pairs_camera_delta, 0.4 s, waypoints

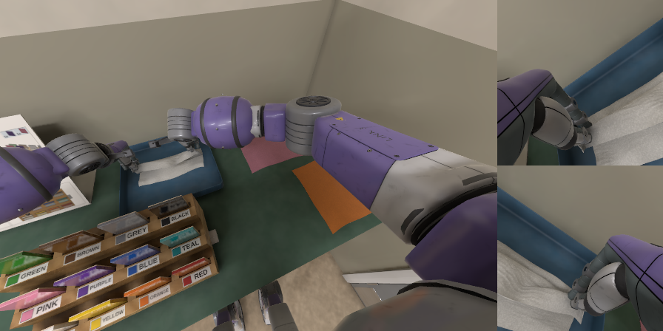R -216 -65 612, -2 55 83, -39 -77 50, 0, tips 13 41 124, 21 47 124, 3 51 126, -13 47 122. L -391 -1 567, -2 55 84, 39 78 -50, 0, tips 16 -40 125, 22 -53 127, 5 -51 126, -13 -47 122. Base. Head -15 55. Camera 541, 0 -57 -82

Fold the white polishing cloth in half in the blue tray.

R: position x=-9 y=-21 z=+7 rotation rx=+0.1 ry=+0.0 rz=+0.0 thumb thumb_x=+3 thumb_y=+13 thumb_z=-4 index index_x=-1 index_y=-6 index_z=-2 middle middle_x=+1 middle_y=-4 middle_z=-2 ring ring_x=+0 ring_y=+0 ring_z=+0 | L: position x=-9 y=-21 z=+7 rotation rx=+0.0 ry=+0.0 rz=+0.0 thumb thumb_x=+1 thumb_y=-19 thumb_z=-7 index index_x=-2 index_y=+13 index_z=-5 middle middle_x=+0 middle_y=+5 middle_z=-2 ring ring_x=+0 ring_y=+0 ring_z=+0 | head pan=+0.1 tilt=+0.0
